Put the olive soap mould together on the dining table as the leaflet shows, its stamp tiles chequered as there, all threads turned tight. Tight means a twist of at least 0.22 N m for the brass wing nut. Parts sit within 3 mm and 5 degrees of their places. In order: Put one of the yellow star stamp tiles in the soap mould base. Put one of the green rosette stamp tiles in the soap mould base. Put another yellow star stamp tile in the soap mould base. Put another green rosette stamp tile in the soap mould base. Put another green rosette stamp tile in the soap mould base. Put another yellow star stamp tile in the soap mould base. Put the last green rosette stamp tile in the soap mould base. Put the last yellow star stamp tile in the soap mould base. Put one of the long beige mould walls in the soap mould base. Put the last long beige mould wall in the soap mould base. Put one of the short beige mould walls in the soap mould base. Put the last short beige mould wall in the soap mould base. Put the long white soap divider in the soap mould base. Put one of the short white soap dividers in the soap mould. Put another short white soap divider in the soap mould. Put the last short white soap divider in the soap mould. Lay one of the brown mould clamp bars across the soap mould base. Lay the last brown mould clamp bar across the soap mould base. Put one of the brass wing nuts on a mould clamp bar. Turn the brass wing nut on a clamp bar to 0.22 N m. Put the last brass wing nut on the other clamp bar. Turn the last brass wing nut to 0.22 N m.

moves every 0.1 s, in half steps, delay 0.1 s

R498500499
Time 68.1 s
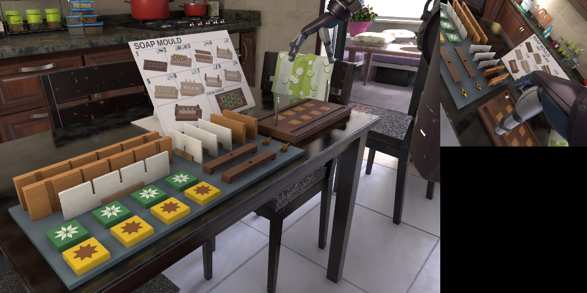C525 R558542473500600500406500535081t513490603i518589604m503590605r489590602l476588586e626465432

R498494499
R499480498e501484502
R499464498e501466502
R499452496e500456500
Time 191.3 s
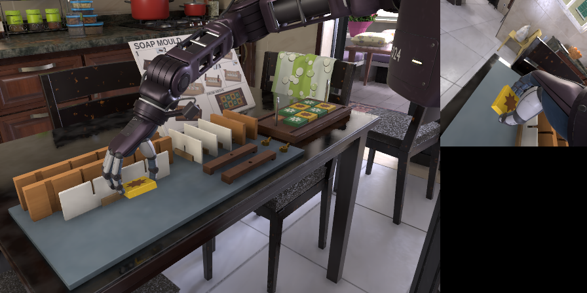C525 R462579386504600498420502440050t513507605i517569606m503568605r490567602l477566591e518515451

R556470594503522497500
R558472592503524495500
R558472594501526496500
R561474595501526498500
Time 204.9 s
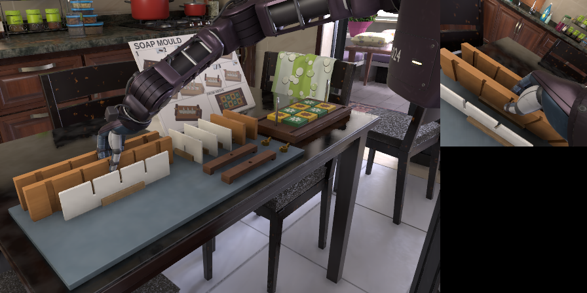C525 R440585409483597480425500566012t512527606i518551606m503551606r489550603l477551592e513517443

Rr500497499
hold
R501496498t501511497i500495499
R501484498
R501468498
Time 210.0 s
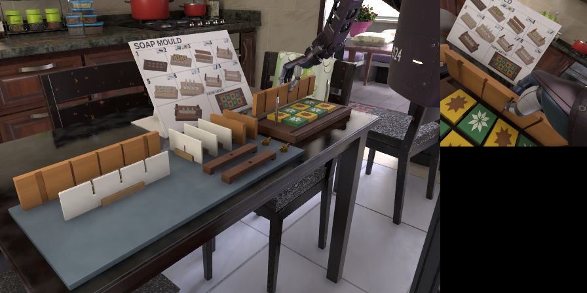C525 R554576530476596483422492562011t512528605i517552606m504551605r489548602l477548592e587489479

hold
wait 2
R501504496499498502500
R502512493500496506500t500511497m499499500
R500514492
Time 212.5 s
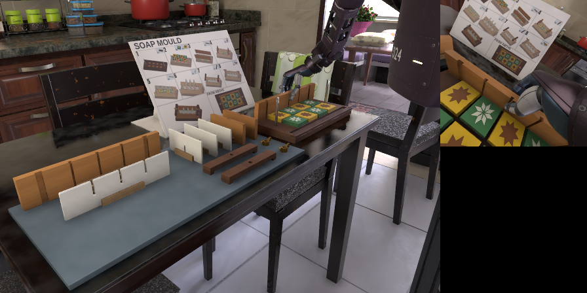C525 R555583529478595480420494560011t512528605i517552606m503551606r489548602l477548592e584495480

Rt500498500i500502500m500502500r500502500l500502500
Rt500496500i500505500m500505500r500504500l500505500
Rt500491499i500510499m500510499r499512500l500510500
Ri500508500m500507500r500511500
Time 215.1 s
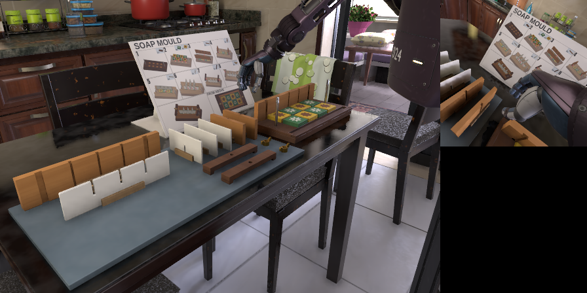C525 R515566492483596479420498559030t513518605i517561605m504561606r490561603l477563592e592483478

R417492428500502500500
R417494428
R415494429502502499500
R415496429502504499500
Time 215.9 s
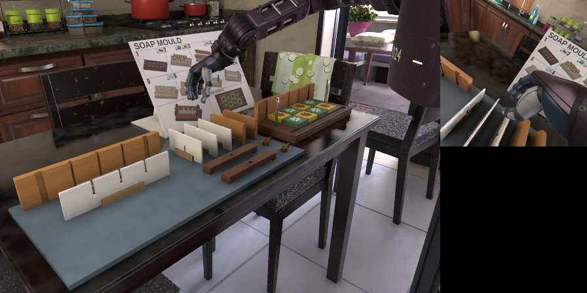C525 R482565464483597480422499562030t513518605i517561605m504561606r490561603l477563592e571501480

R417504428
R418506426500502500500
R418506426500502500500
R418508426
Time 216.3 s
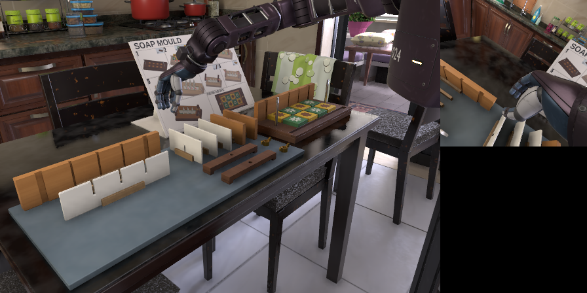C525 R462566447483597480423499564030t513518605i517561605m504561606r490561603l477563592e546513473

R421510427500502500500
R421510427500504500500
R421510427
R423512428e423516428
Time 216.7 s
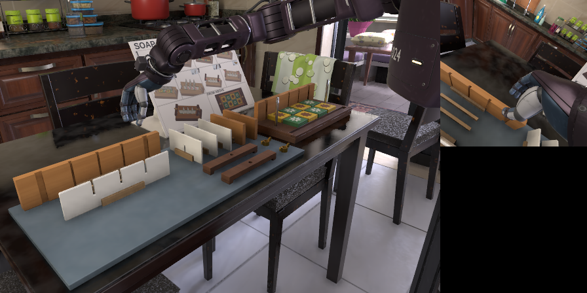C525 R447569433483597480424500565030t513518605i517561605m504561606r490561603l477563592e532519463

R428514431e429508427
R442516442e446510434
R459516458500502500500
R479516479
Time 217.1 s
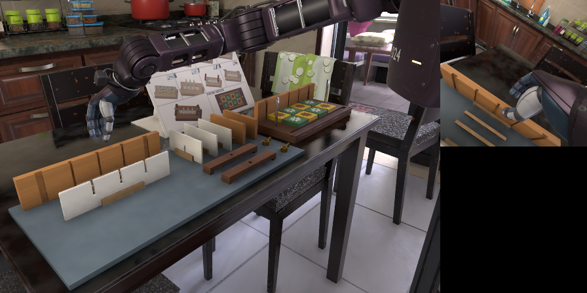C525 R432572419484597480424500565030t513518605i517561605m504561606r490561603l477563592e518522448

R494516493501500502500
R502512499
R502508499
hold
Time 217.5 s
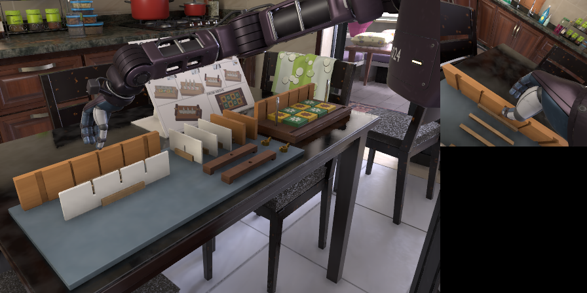C525 R430575418483597480425500566030t513518605i517561605m504561606r490561603l477563592e515523443

R501500498
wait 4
R504498499
hold
R504498499
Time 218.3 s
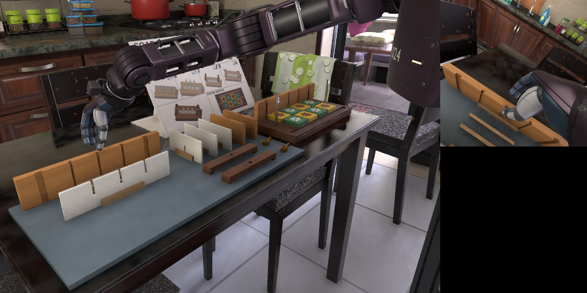C525 R431576418483597480425500566030t513518605i517561605m504561606r490561603l477563592e516524443

hold
hold
R501512498
R501526498
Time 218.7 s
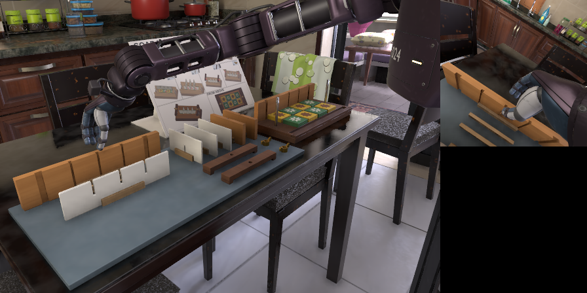C525 R431576418483597480425500566030t513518605i517561605m504561606r490561603l477563592e516524444

R501534498
R502534499t500505500i500494500m500494500r500494500l500495500
R502528499
R501518498t500505500i500494500m500494500r500494500l500495500
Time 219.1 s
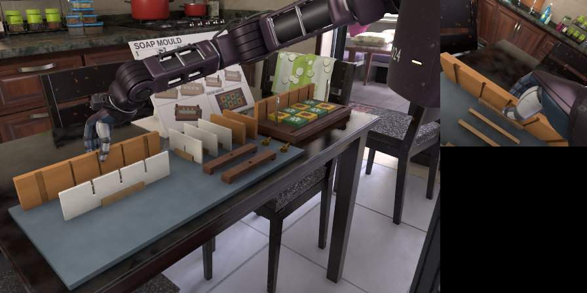C525 R431583418483597480425500566025t513520605i517558606m504558606r490558603l477560592e516527442

R501510498t500505500i500494500m500494500r500494500l500495500
Ri500494500m500494500r500494500l500495500
Rt500504500i500494500m500494500r500494500l500495500
Rt500505500i500493500m500494500r500494499l500495500
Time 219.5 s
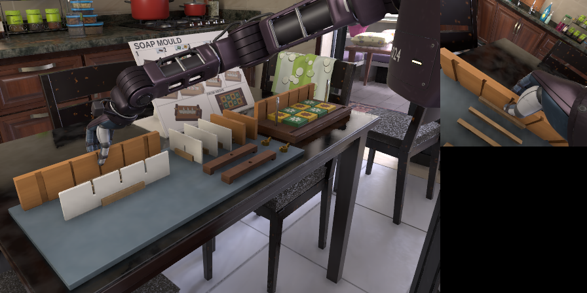C525 R431585418483597480425500566013t513525605i517551606m504550606r490550603l477553592e516528441

Rt500504499i500497499m500499499r500494499l500493500
Rt500510497i500497498m500499498r500499499
Rt501512496i500496498m500499498r500499500
Rt501513496i500494498m500496499l500497500
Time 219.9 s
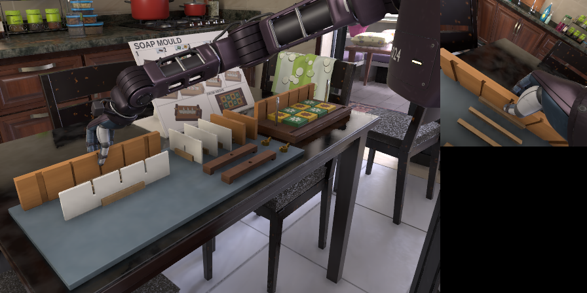C525 R431585418483597480425500566011t513526605i517550606m504550605r490549603l477547592e516528441

R501496498r500498499l500499500
R501484498t500511497r500497499l501498499
R503468497
R505450496
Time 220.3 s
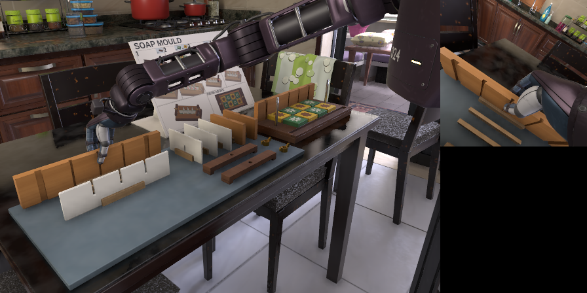C525 R431582418483597481425500566011t513526605i518549606m504549606r489548603l477546592e516527442

R512438497501498502500e503470526
R534428494504492505500l500501500
R562432491504486507500
R587446492505478509500
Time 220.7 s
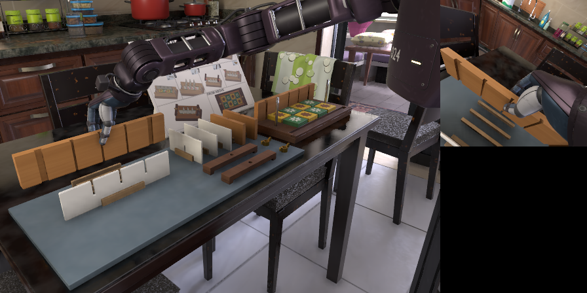C525 R437569417481596481421496561011t513526605i518549606m504549606r489547603l477547591e520522451

R602464493507472509500
R610478498507466509500e580478575
R611488503504464507500
R612492507502464506500
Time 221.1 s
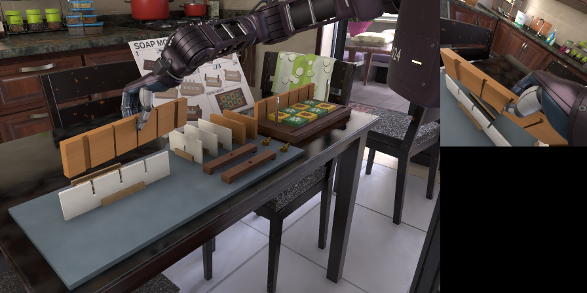C525 R460564417478596481410488542011t513526605i518549606m504549606r489547603l477547591e536518466

R612494512501462504500
R608494515503460503500
R606496520503460503500
R602498521502460501500
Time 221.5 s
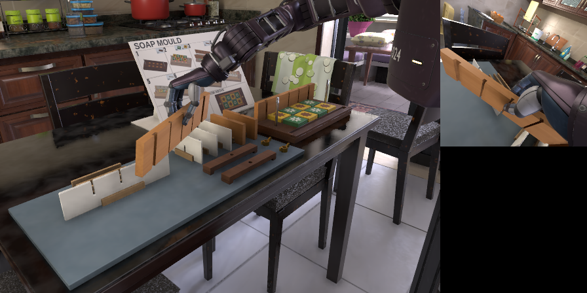C525 R480563420480595478403484518011t513526605i518549606m504549606r489547603l477547591e552513475

R598498522502462499500
R594498523500462500500
R593500525500460500500
R589500528502460501500
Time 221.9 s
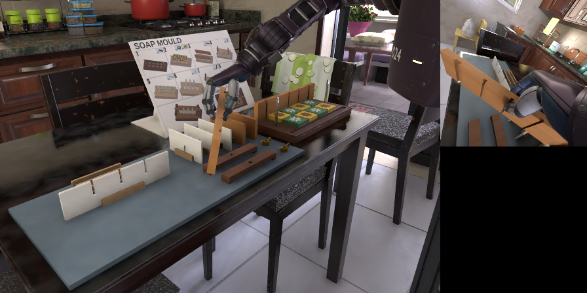C525 R503563427487596474402483487011t513526605i518549606m504549606r489547603l477547591e578496481

R583500528502462499500
R570500526500466500500
R552500522501472502500
R545500520501476502500e466418485
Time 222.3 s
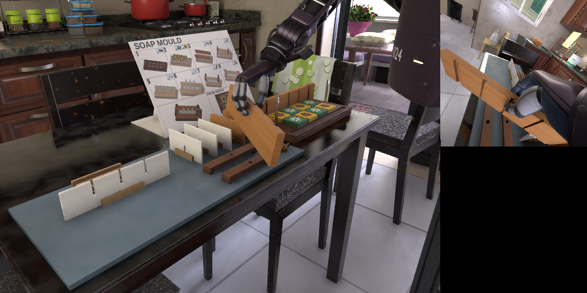C525 R517562432492596472408482466011t513526605i518549606m504549606r489547603l477547591e585485479

R553500524502472499500e453418480
R561502530502466499500e448428480
R568502533501462498500e453448480
R566502533499462498500e460464484
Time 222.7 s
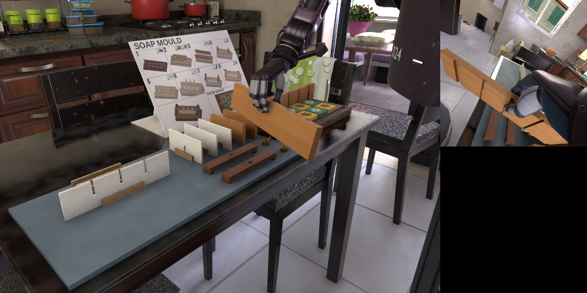C525 R529563438498596472418482446011t513526605i518549606m504549606r489547603l477547591e577468475

R562500536499460498500e468478489
R559500537501460498500t499512496e473488493
R557502540501462498500e478496496
R553504539501462498500
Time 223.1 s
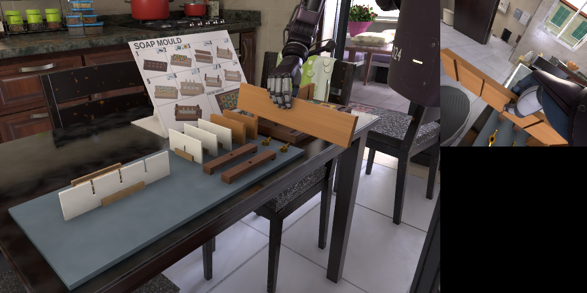C525 R542563446506596473437483425011t513526605i518549606m504549606r489547603l477547592e570463473

R551504541501462498500
R545502541502462499500
R543502542504462499500
R541504542503462497500
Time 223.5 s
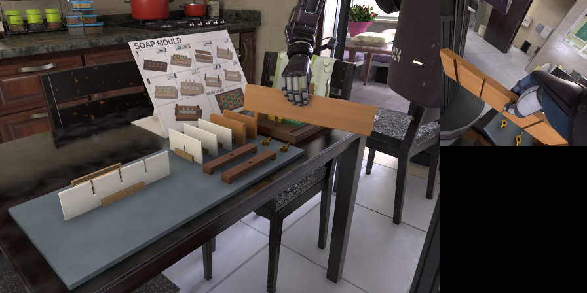C525 R552564455514596476460483410011t513526605i518549606m504549606r489547603l477547592e567464473

R537504543503462497500
R536504544501462498500
R534504544501460498500
R532504545504462499500
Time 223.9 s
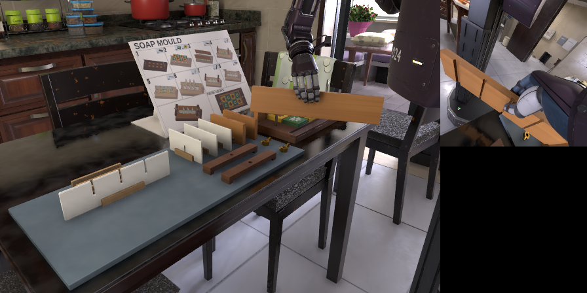C525 R561565465521596482487485402011t513526605i518549606m504549606r489547603l477547592e564466473

R529502544504462499500
R529504544503462497500
R527504544503462497500
R525504545504462499500
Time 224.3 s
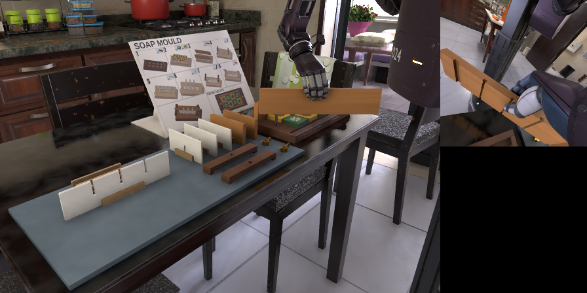C525 R567566476526596491515487402011t513526605i518549606m504549606r489548603l477547592e563469474

R523504545504462499500
R523504545504464499500
R523504545504464499500
R522506546504462499500
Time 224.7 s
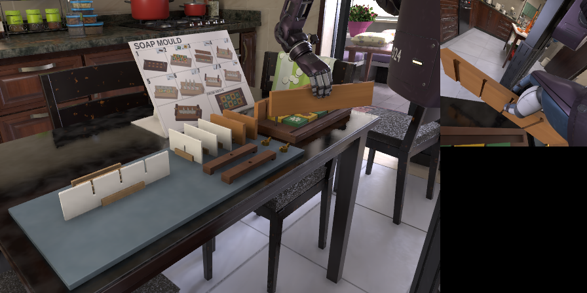C525 R572568487528596500541488410011t513526605i518549606m504549606r489548603l477547592e561472475

R520508546504462499500
R517508545504462499500e488512501
R517508545504464501500
R515510544504464501500
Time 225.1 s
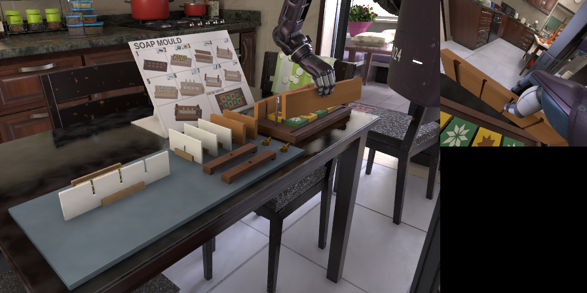C525 R577570497527596510565490425011t513526605i518549606m504549606r489548603l477547592e560475476

R514514535504470499500
R509516524504480499500
R504518513502490501500
R501518502
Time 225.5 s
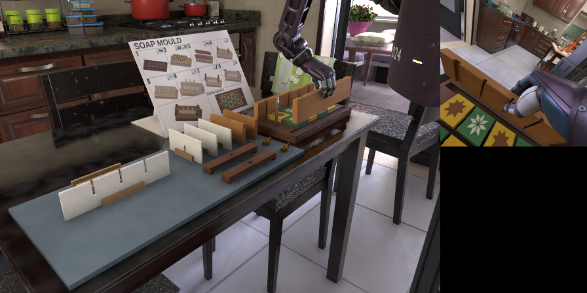C525 R579574505524596517578491438011t513526605i518549606m504549606r489548603l477547592e559478477

R501512496
R501506498
hold
hold
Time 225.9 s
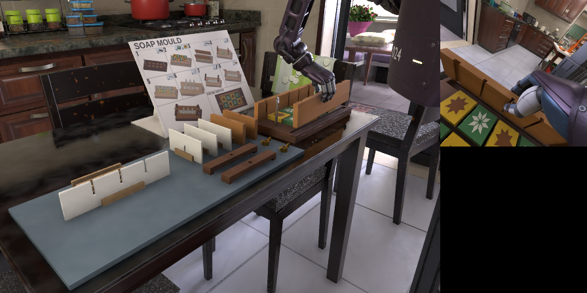C525 R579576505524596517578492438011t513526605i518549606m504549606r489548603l477547592e560481477

hold
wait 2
R497498497
hold
hold
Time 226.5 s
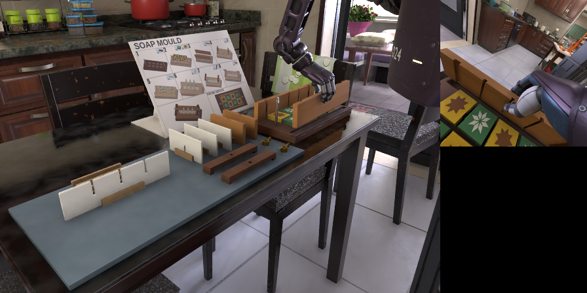C525 R579577505523596517578492438011t513526605i518549606m504549606r489548603l477547592e560481477

hold
hold
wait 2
R499504498499502498500
R500512500498504499500
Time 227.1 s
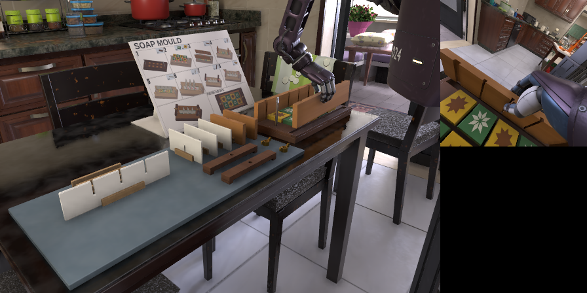C525 R579577505523596517578492438011t513526605i518549606m504549606r489548603l477547592e560481477

R500514500
R499510502502502499500
R495506504
R493506504
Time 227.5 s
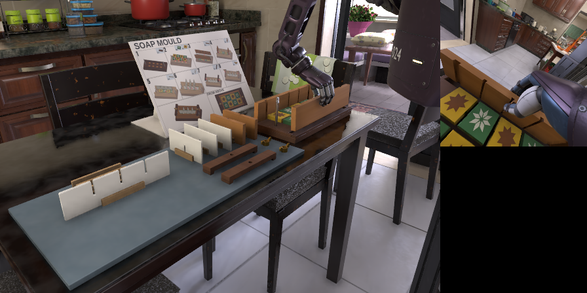C525 R579580506525596516577491436011t513526605i518549606m504549606r489548603l477547592e562486479

R494506502
R495504497
R496502493
R496502493
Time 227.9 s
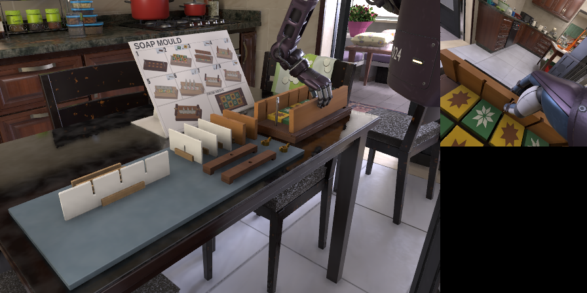C525 R577581507525595516577491436011t513526605i518549606m504549606r489548603l477547592e562488479

R498502494499500502500
R501504496500500506500
R505506494502500508500
R505504494504500507500
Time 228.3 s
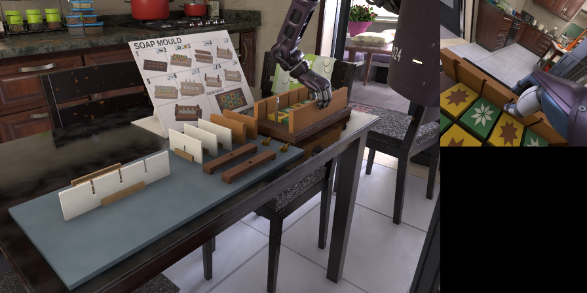C525 R577583506522596516577493436011t513526605i518549606m504549606r489548603l477547592e563487479

R503502497
R501500498502500501500
hold
hold
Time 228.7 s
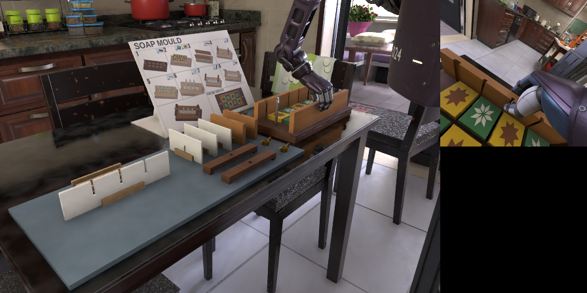C525 R578584506520596518577496436010t513526604i518549606m504549606r489548603l477547592e563487479

Rt499509498i499495499m500497499
Rt499503499i500498499m500499499r500499500
Rt500499500i500501500m500501500r500501500l500501500
R499500498t500497500i500503500m500503500r500503500l500504500
Rt500495500i500505500m500505500r500504500l500506500
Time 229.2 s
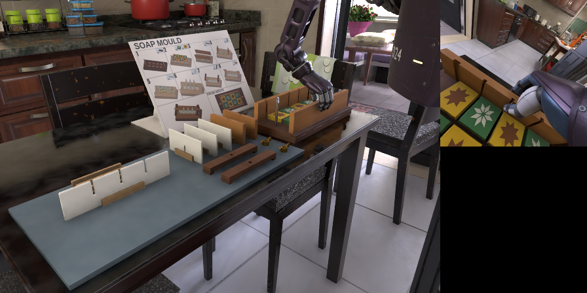C525 R578584506520596518577496436014t513524605i518551606m504550606r489549603l477548592e563487479

Rt500491499i500511499m500511499r500512499l500512500
Rt500496500i500508500m500509500l499510500
Ri500504500m500505500l500508500
Rm500501500r500502500
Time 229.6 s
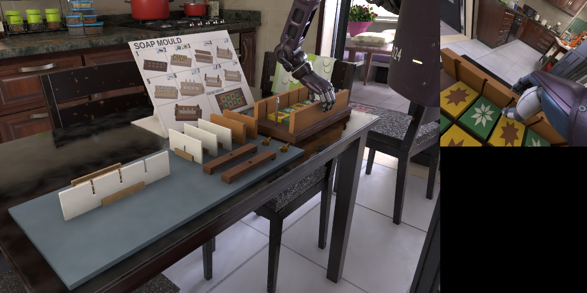C525 R578584506520596518577496436030t513518604i518560606m504560606r489559602l477559592e563487479

hold
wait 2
R501482498
R501466498t500501500i500499500m500499500r500499500l500499500
R499458496500502500500
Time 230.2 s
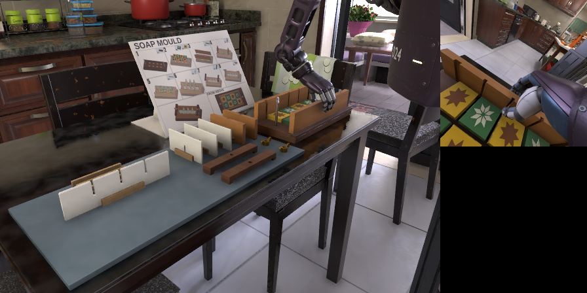C525 R578581506520596518577496436029t513519605i518560606m504560606r489560602l477562592e562483478

R496456493498504501500
R488456487495514506500
R479456479494526508500
R475456472495532510500
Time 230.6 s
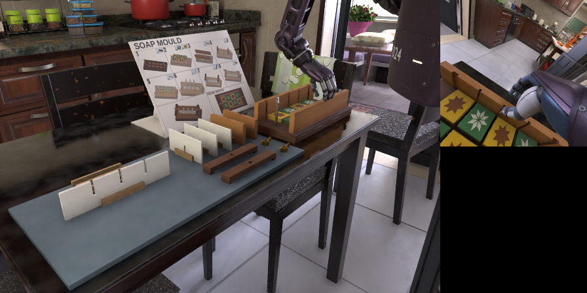C525 R577574504519597516574497433027t513520605i517559606m504559605r489559602l477561592e561477477

R470456469495534512500
R466458468495536512500
R461458467495536512500
R457460467497536511500
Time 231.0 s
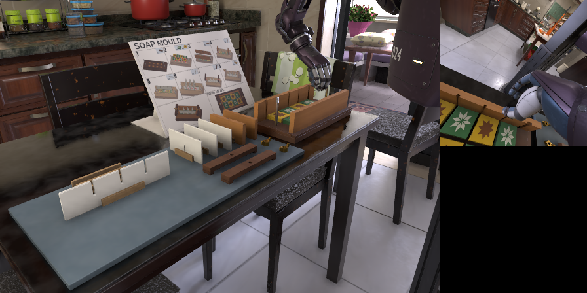C525 R570563497513599507552499415027t513520605i517559606m504559605r489559602l477561592e563468474

R448462465499538511500
R433466463500536508500
R417470466500536508500
R404482471502536506500e479492492
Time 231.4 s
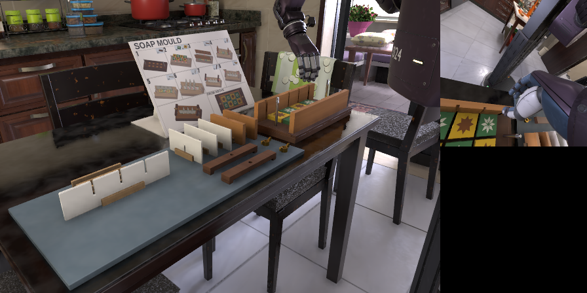C525 R557556490507600504528502404027t513520605i517559606m504559605r489559602l477561592e563461471

R397494475501536504500
R399510483501538504500
R408520491501538504500
R422528497500538506500
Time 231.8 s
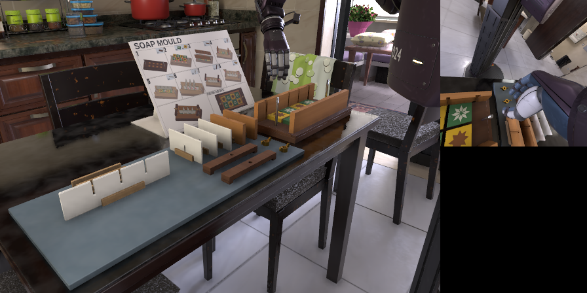C525 R538555485506600504504504400027t513520605i517559606m504559605r489559602l477561592e559463471

R434532500501538510500
R443534504501538512500
R450534506501536512500
R456534504501536512500
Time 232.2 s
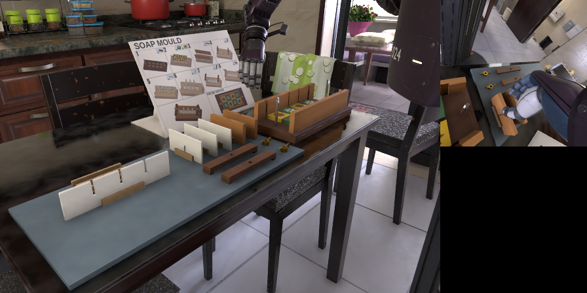C525 R523561485501600502476503403027t513520605i517559606m504559605r489559602l477561592e557470474

R458536506504536513500
R462538507506536513500
R466538506505536511500
R472534504505530509500e507528509
